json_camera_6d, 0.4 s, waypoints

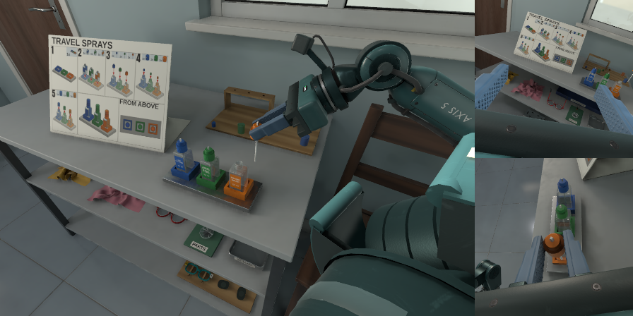R 40 -55 433, -77 36 53, 22 -63 75, 24. L -441 149 53, 6 -59 81, 100 1 -7, 110. Base. Head -41 40. Camera 431, 0 -77 -64
{"right": {"position": [0.040, -0.055, 0.433], "rotation": [-0.599, -0.691, -0.405, 0.218, -0.627, 0.748], "gripper": 0.024}, "left": {"position": [-0.441, 0.149, 0.053], "rotation": [-0.028, -0.809, -0.587, 0.998, 0.014, -0.066], "gripper": 0.110}, "base": [0.000, 0.000, 0.000], "head": [-0.721, 0.699]}

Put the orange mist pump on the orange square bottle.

{"right": {"position": [0.010, -0.055, 0.443], "rotation": [-0.606, -0.687, -0.401, 0.218, -0.629, 0.747], "gripper": 0.000}, "left": {"position": [-0.441, 0.149, 0.053], "rotation": [-0.028, -0.809, -0.587, 0.998, 0.014, -0.066], "gripper": 0.110}, "base": [0.000, 0.000, 0.000], "head": [-0.720, 0.699]}
